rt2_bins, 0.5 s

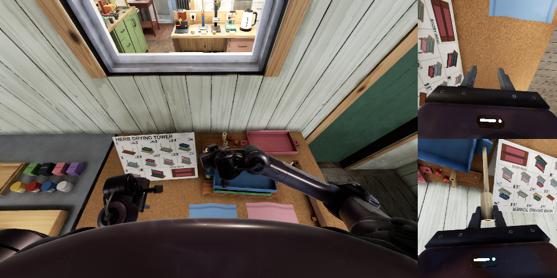R 431 1 316, 63 27 -73, -40 91 -1, 25. L 257 251 230, 6 0 -100, -100 0 -6, 48. Base. Head 0 54. Camera 126 0 842, 58 0 -81, 0 -100 0

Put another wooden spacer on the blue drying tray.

0 128 128 113 128 128 128 207 128 128 128 128 128 128 143 128 128 128 128 128
